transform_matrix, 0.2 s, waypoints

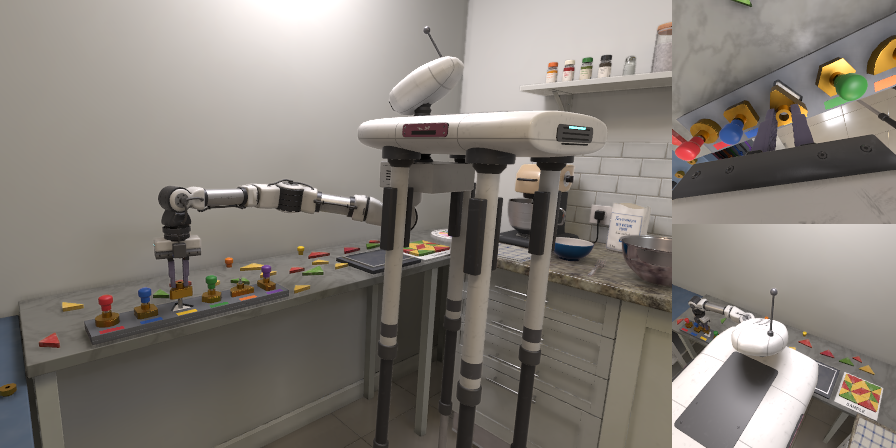R 429 647 952, 0 0 -100, -19 -98 0, 20. Base. Camera -644 982 1320, 76 -62 -19, -63 -78 2
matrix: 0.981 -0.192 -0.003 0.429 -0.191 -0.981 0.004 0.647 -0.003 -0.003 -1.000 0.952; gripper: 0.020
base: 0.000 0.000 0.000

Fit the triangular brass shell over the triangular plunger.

matrix: 0.981 -0.192 -0.003 0.429 -0.192 -0.981 0.004 0.647 -0.004 -0.003 -1.000 0.929; gripper: 0.000
